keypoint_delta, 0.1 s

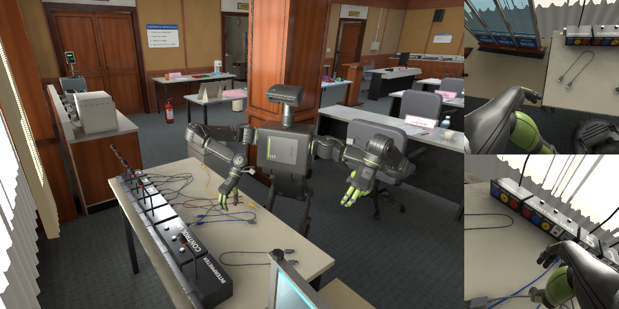R -11 750 1086, 10 99 -13, -77 -1 -64, 44, tips 15 17 124, 24 76 125, 6 77 125, -10 40 66, -22 39 60. L 452 564 912, -18 87 45, 39 -36 85, 96, tips 15 12 123, 23 -106 124, 6 -106 125, -10 -40 66, -21 -39 60. Base. Camera 1642, 0 40 91, 100 0 0

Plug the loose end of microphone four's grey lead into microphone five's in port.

R549513494497499512521500501t500500500i500500500m500501500r500500499l500500500 L500500500500500500500500500t500500500i499500500m500500500r500500500l500500500 B500500500
